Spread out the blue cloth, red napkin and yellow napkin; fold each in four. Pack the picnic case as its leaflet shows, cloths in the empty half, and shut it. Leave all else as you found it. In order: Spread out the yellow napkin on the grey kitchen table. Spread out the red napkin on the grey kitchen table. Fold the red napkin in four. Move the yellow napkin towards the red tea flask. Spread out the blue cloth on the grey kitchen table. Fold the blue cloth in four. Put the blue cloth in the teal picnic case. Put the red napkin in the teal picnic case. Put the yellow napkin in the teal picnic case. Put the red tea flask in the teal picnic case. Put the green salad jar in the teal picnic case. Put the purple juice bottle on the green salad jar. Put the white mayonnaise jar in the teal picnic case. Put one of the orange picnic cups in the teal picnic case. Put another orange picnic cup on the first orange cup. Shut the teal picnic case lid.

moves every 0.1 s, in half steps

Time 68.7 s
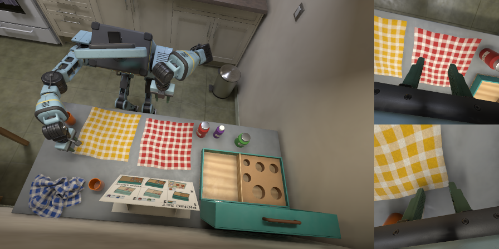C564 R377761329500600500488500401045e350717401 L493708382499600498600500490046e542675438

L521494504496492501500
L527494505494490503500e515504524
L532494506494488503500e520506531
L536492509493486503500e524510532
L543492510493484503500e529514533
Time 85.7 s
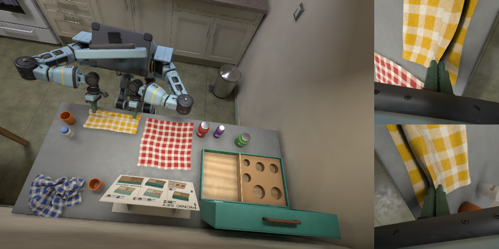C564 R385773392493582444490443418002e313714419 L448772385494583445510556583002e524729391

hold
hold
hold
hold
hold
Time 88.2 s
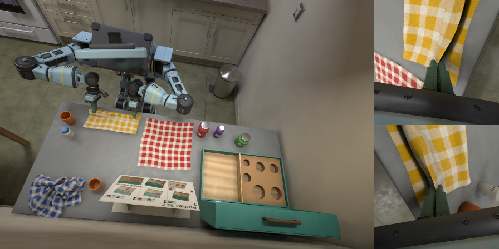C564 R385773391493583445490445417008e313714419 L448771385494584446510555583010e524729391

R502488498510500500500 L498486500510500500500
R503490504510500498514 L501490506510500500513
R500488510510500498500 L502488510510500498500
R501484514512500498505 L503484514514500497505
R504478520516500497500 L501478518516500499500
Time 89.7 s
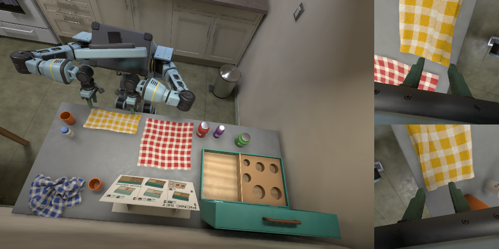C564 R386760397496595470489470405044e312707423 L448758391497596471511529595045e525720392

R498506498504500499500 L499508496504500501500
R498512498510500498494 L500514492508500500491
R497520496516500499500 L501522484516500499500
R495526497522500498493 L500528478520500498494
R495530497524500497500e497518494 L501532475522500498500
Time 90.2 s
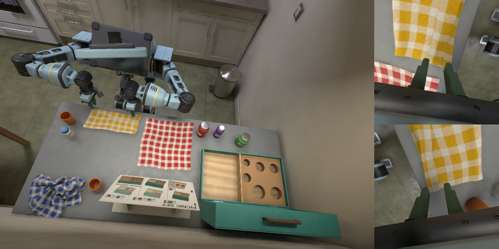C564 R385765396498599484488483402028e311711422 L448764387498599483511517598029e525724392

R495530497524500496494 L502532477522500498494
R495530497522500496500 L502532479520500498500
R495532497520500498500 L500532480520500496500
R495534497514500499500 L499534486514500497500
R498538498 L500538492506500499500
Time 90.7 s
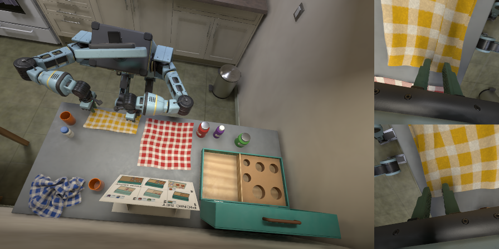C564 R384773395500600500488500401022e311717420 L448773382500600500512500599023e524731391

R500534500 L501532496
R500524500 L500522500
R500512500 L500512500
R500504500 L500504500
hold
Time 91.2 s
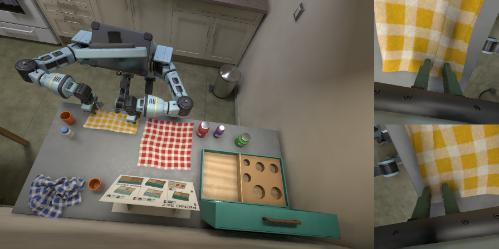C564 R384778395500600500488500401022e311720419 L449777381500600500512501599023e525734391

L500500500500500500497
L500500500500500500496
R500502500 L500502500
R500506500 L500506500
hold
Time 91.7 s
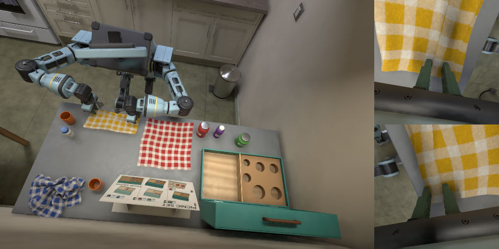C564 R384778395500600500488500401022e311720419 L449777382500600499512501599020e525734391

hold
hold
R500504498500500500495 L500504498500500500495
R499504494500500500490 L499504494500500500490
R499504492500500500491 L499504492500500500491
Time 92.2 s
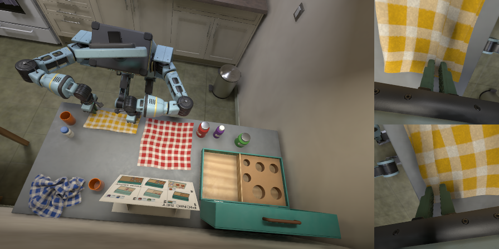C564 R384778395500600500488500401009e311720419 L448777381500600500512500599010e524734391

R499504494500500500493 L499504494500500500495
R499504496 L499504494500500500495
R499504494500500500495 L501504494
R499504492 L501504494
hold
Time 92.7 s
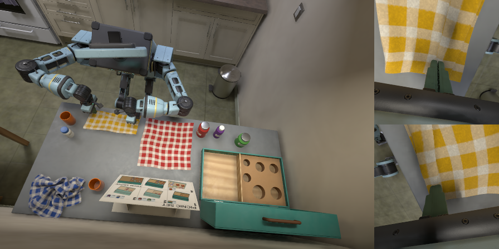C564 R384778393500600500488500401000e311720419 L448777380500600500512500599001e524734391

R499504496
hold
hold
hold
R500496502 L500498502
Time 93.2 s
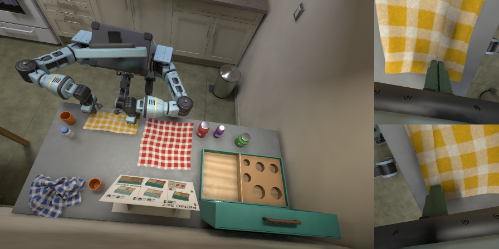C564 R384778393500600500488500401000e311720419 L448777380500600500512500599001e524734391

R501488504 L501490504
R501482506e499482504 L501482506
R501478508 L500476508
R501478508 L500478510
R500482508 L501484508
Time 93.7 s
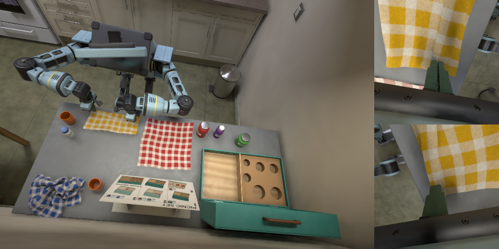C564 R384773395500600500488500401000e311717420 L449772382500600499512501599001e524731391

L501490504
hold
R500500500
hold
R500500500500500500510 L500500498500500500507
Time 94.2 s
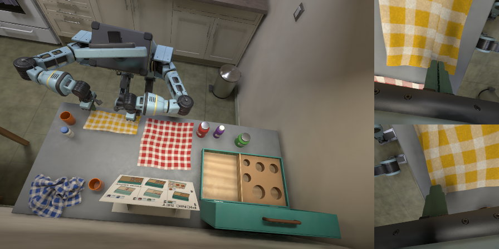C564 R384772396500600500488500401000e311716420 L449771382500600500512500599001e524731391

R501500494500500500507 L499500496
R499500486500498500514 L496498491500500500520
R497498474 L493496483500498500500
R495496464500498500526 L489496476500496500521
R494496458500498500500 L487496472500496500500
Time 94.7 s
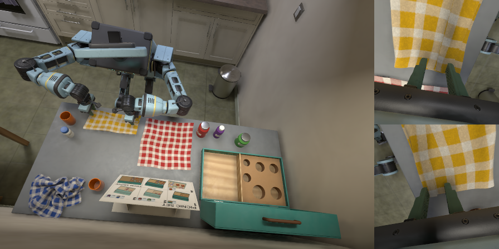C564 R383771389500600500489500401030e312717419 L447770378500600500510500600041e522731390

R494496458500496500513 L487496472500496500514
R494496458 L490498471e487492494
R494498456500498500507 L492502471500498500500
R494500456500498500500 L494504471
R496504458e511498492 L496508470
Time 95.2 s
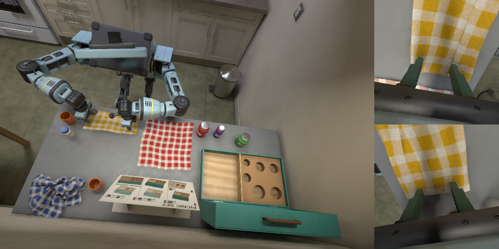C564 R382771378500600500492500400050e315718416 L444771370500600500508500600050e518730388

R497510462 L499514474
R497516464 L500518478
R497522474 L499522486
R499528484 L499524494
R499524492 L500518498
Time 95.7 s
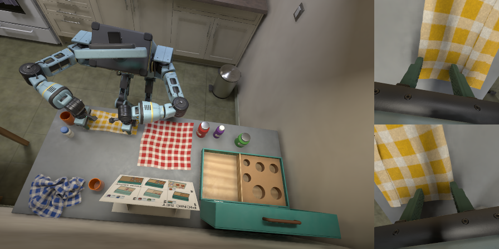C564 R381776371500600500492500400050e317720414 L444776366500600500508500600050e517732388

R499518496 L500512500
L500506500
hold
R500500500
hold
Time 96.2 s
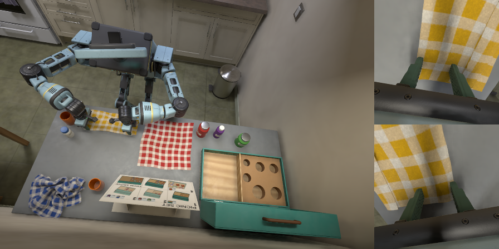C564 R381778370500600500492500400050e317721414 L444777366500600500508500600050e517733388

L500502500
R500504500 L500504500
R500506500 L500506500
hold
hold
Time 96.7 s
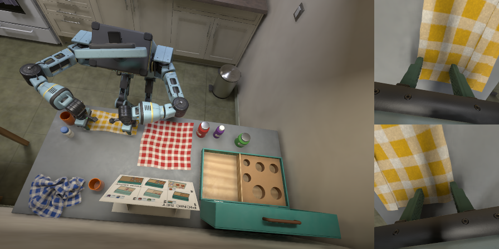C564 R381778370500600500492500400050e317722414 L444777366500600500508500600050e517733388

R501506504500498500494 L500506502500500500493
R501506506500498500490 L501506506500500500490
R499506506 L501506508500500500493
R499506506500502500492 L501506506502500500491
R500506508 L501506506
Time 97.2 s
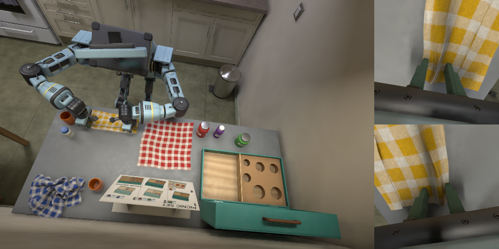C564 R381778372500600500492500400032e317721414 L444777367500600500508500600031e518733388

R500506508500500500494 L500506508500500500495
R500506508 L501506508
R501506506500500500494 L501506508500500500494
R501506506 L501506508
R499506506502500500494 L501506508502500500493
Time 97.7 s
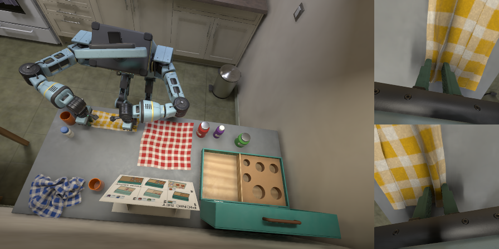C564 R382778374500600500492500400015e316721415 L444777369499600499508501600015e519734388

R500506508 L501506508
R500506508500500500493 L501506508500500500493
R501506508500500500493 L501506508500500500493
R500506508500500500495 L501506508
R500506508502500500495 L501506508
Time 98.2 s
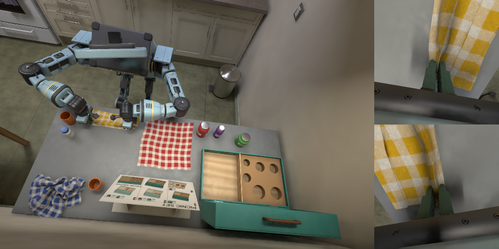C564 R382778376500600499492499400010e315721415 L444777371499600499508501600005e519734389

R499506506502500500495 L501506506
R499506504 L501506504
R498506502500500502500
hold
hold
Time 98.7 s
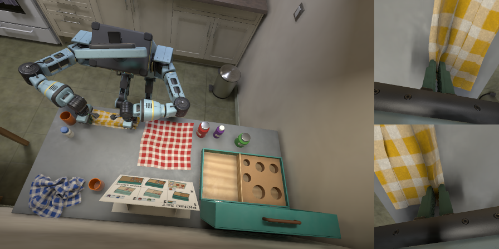C564 R382778376500600500492500400009e315721415 L444777371499600499508501600005e520734389

R498496502 L500498502
R498486502 L501486504
R501466504 L501466504500500498495
R501450504e499470506 L501450504
R501440504 L501442504
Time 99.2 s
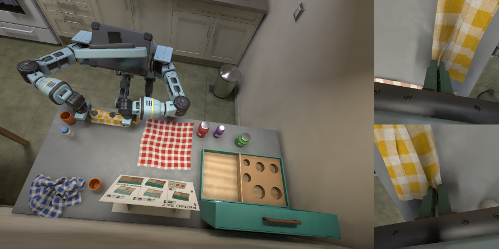C564 R382770377500600500492500400007e315718416 L445769372500600499508501600003e519730389

R501438504 L500438502e494458501
R501440504 L500440502e497444505
R500438502 L500438500e497444507
R500438500 L500438498e497448507
R501438496 L499440496e496446511
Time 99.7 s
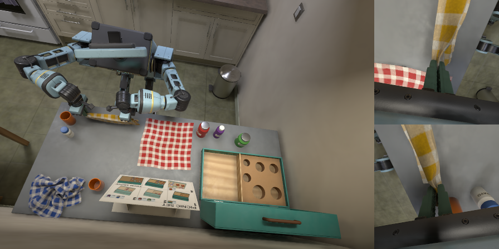C564 R382753378500600500492500400007e317710417 L445753373500600499508501600003e518717390

R501440494 L501440494e492450510
R499440494 L499438492
R499440494 L499440492
R499446492 L499446494
R501458494 L501458494
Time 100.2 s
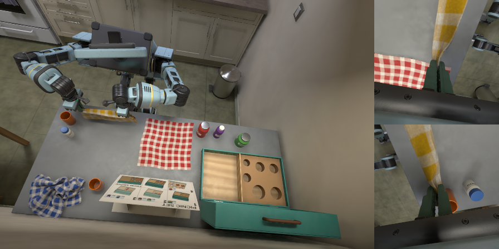C564 R382738376500600500492500400007e320703418 L444737371500600500508501600003e515707392

R500474498 L499474496
R500488498 L500488498
hold
hold
hold
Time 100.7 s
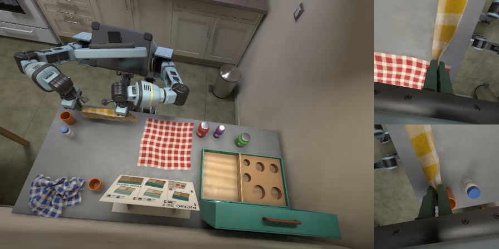C564 R382735375499600500492500400007e321702418 L444735371500600500508500600003e514706392

hold
hold
hold
hold
hold
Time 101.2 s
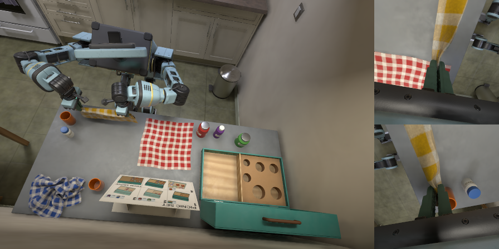C564 R382735375499600500492500400007e321702418 L444735371500600499508501600003e514706392

hold
hold
hold
hold
hold
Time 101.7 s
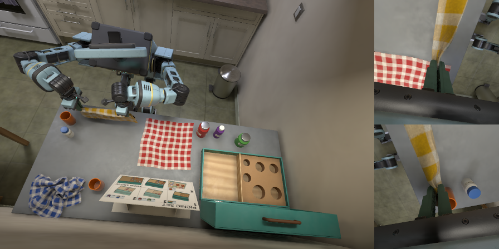C564 R382735375499600500492500400007e321702418 L444735371500600499508501600003e514706392

hold
R502500502500502498500 L502500498
R507500503502504498500 L505500493502504500500
R511500506502508500500 L510500486502510500500
R518500509502514500500 L512502479502514500500
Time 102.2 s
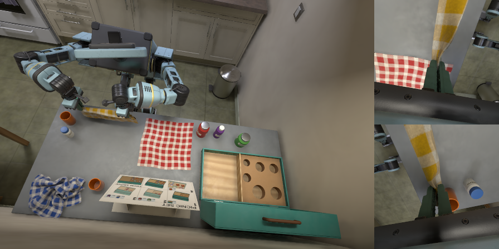C564 R383735376500600501488501401007e321702418 L446735369500600500513500599003e514706392

R527500513502518500500e514486497 L517502472502518500500e505494505
R531502514504522499500 L520502466504522499500e508486509
R536502516504526499500 L521500461504526499500e498492502
R538502517504528499500 L521502459504528499500
R542502517504528499500 L521504459504528499500
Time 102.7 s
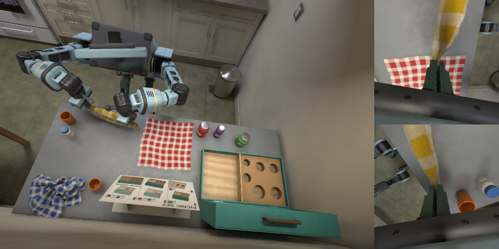C564 R392736381501600504466504406003e326699416 L451735359501600504534496594003e515706392

R544502518504528497500 L521502459504528497500e492496500
R544500516504530497500 L519502460502530498500e488488500
R546500516504530497500 L515500462502530498500e486492499
R547502513504528497500 L515502462504528497500e481498495
R549502513504528497500 L515502462504528497500
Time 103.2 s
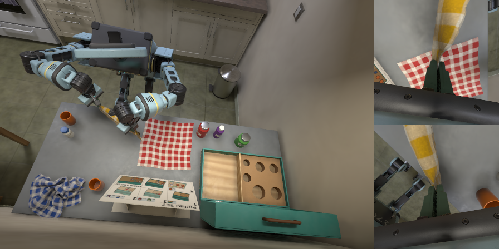C564 R405736385505600506442508419003e333696414 L456736349505600507558492581003e511704391

R549502513504528497500 L513504463504528497500
R551500513504528497500 L510502466504530497500e473496495
R553502510504528497500e532498488 L510502466502530498500e471488499
R552502508503528495500e534510483 L508500468502528498500e473488499
R554502508503528495500e534508485 L508502468501528496500e471498495
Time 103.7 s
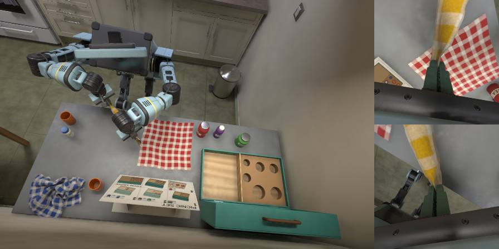C564 R419737388510599508423512437003e342695411 L458736339509599508577488563003e504703390

R556502506501528496500 L506502468501530496500
R558502505501528496500 L505502473501530496500
R558502505501528496500e541500490 L505502473501528496500
R558502503501528496500e542510486 L505502473503528495500
R557502501503528495500e542510488 L503502475503528495500
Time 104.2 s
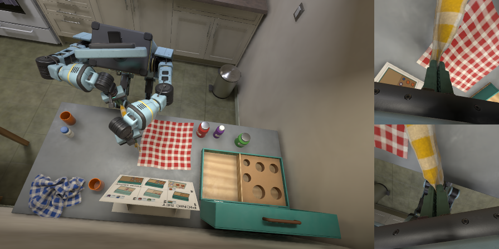C564 R434737389515599506410516460003e352695408 L460736332515599507590484540003e495704389

R559502499503528495500 L502502477501528496500
R561502499501528496500 L502502479499530496500
R559500499499528496500 L503502481499528496500
R552502496499526496500 L501502482502524498500
R544502496502520498500e536506497 L499500486502520498500
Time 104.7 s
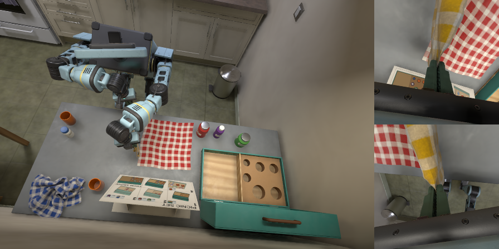C564 R449738388519598503403520483003e364695408 L460737327519598504597481517003e487705388

R534500498502516498500e529516492 L500500490499516496500
R524500497500510498500e517514495 L500500492500512498500
R514500497500506498500 L501500496500508500500
R506500501 L500500498
R502500502
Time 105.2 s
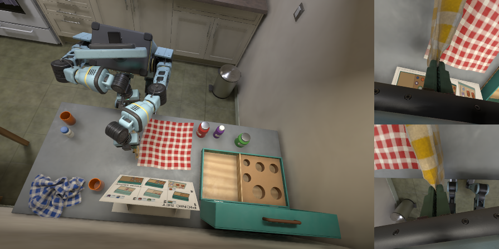C564 R454738388521598502403521490003e369697407 L460737325520598502597480510003e486705388

hold
hold
hold
hold
hold
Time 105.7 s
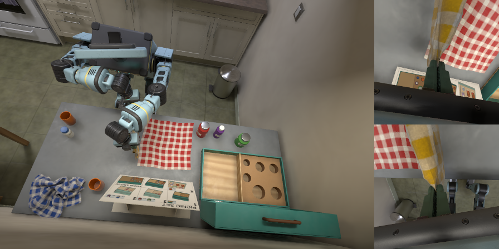C564 R454738388521598502403521490003e369697407 L460737325520598502597480510003e485705388

hold
hold
R496506499 L496506501
R492514500 L492514500
R486528499 L486528499
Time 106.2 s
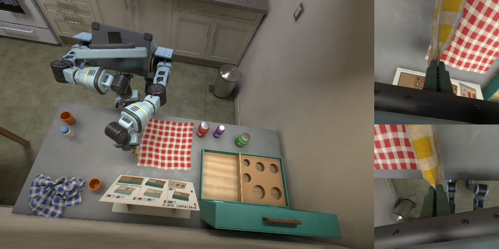C564 R453740388521598502403521490003e368698406 L459739325520598502597480510003e485706388

R479538498 L479540498
R471544497 L473546497
R469546496500502502500 L469544496
R465544497499502504500 L463542497501500504500
R461540497500500508500 L459540498500500508500
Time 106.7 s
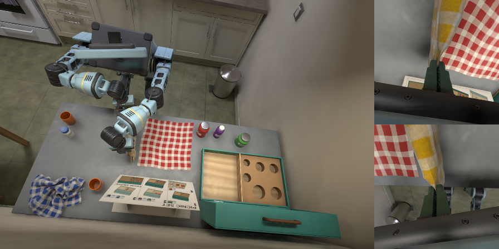C564 R445752387519598502402519491003e360702404 L451751324519598503598481510003e482711387

R457538496500500508500 L458540496498500509500
R456538494500500508500 L458538496498502509500
R457538496500500510500 L457538496500500510500
R457538496498500511500 L457538496500500510500
R457538496498500511500 L455538496500500508500
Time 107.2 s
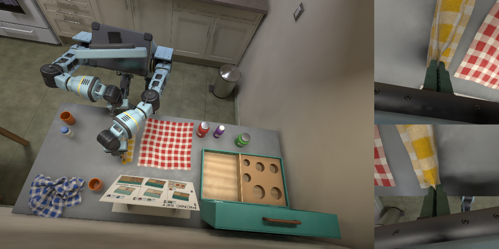C564 R433762386510599501401510491003e353705404 L439761323510599502599490510003e477717386

R457536496500500508500 L456536494498500509500
R457536496500500508500 L457536496498500509500
R460532495500500508500 L462532495500500508500
R471524497499500506500 L471524497499502506500
R484514499 L481514497
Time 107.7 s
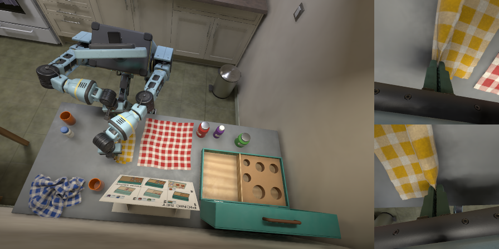C564 R423770385504600500401504490003e347708404 L429769322504600501599496509003e469723387

R494506499500500502500 L494506499498500502500
hold
hold
R500500500
R498502500 L498500500
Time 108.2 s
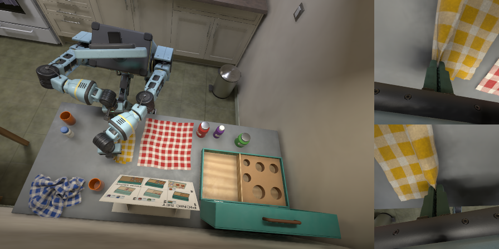C564 R423770385503600501401503490003e347709404 L429770322503600500599497510003e469723386

R494506499500500502500 L494504499
R487510498499500504500 L487510498500500502500
R484514499499500504500 L484516499501500504500
R484518499499500504500 L484518499499500506500
R492522500 L491522498
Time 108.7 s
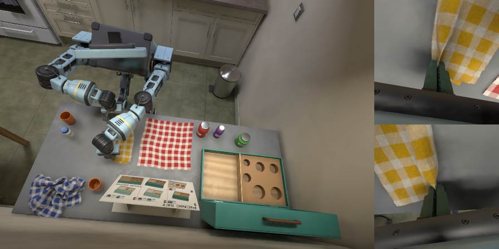C564 R419774384500600500400500490003e345710404 L425773322500600500600500510003e466725387

R500524500 L500524498
R502522500 L502524500
R500522500 L502520500
R500518500 L502514500
hold
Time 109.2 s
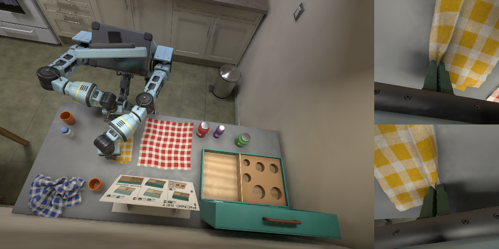C564 R420777384500600499400500490004e346712403 L426777322500600500600501510003e468727386

hold
hold
R496510501502500502510e502498500 L498508498502500500511
R492510500502500502517e498494502 L493508497502500500518
R490510500e490502502 L491508498
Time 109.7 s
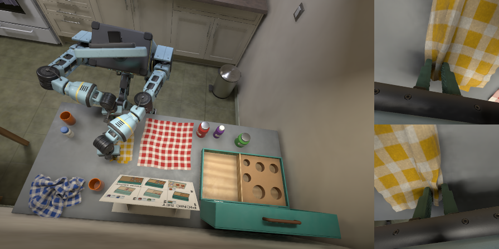C564 R419778384500600500400500490021e346711403 L425777322499600500600501510021e466727387

R490504500500500500509e492502501 L494506499500500498509
R491504498e494500501 L491506498
R491504498500500500506 L491506498500500500507
R489504498 L489506498
R492504500500500502507 L492506500500500500507
